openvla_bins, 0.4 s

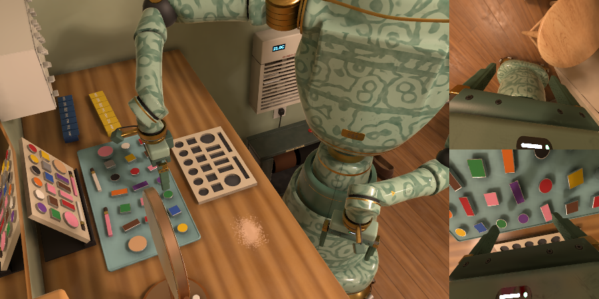R -174 52 1081, -1 71 71, -40 -65 65, 110. L 324 267 1109, -1 71 70, -93 -26 25, 110. Base. Camera 1651, 1 -71 -70

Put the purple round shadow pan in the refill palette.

131 141 141 128 128 128 92 128 128 128 128 128 128 255 128 128 128
